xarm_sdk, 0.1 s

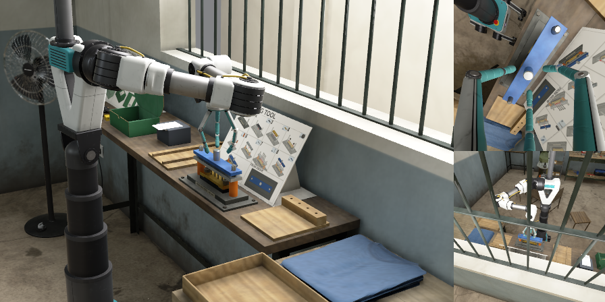R 451 -157 165, -1 -1 -100, 99 -12 -1, 69, tips 0 -41 199, 36 20 199, -35 21 199. Base. Camera -883 -1799 916, 60 72 -34, 77 -64 1
arm.set_servo_cartesian([451.2, -156.8, 165.2, -179.6, 0.6, 83.1])
arm.set_gripper_position(337)
arm.move_thumb(0.0, -41.4, 199.2)
arm.move_index(35.5, 20.2, 199.1)
arm.move_middle(-35.4, 20.7, 199.4)
base.move(0.0, 0.0, 0.0)

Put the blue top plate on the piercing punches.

arm.set_servo_cartesian([451.8, -172.3, 214.0, -181.3, 0.5, 83.0])
arm.set_gripper_position(342)
arm.move_thumb(0.0, -41.2, 199.1)
arm.move_index(35.8, 20.5, 199.1)
arm.move_middle(-35.4, 21.1, 199.5)
base.move(0.1, 0.1, 0.0)
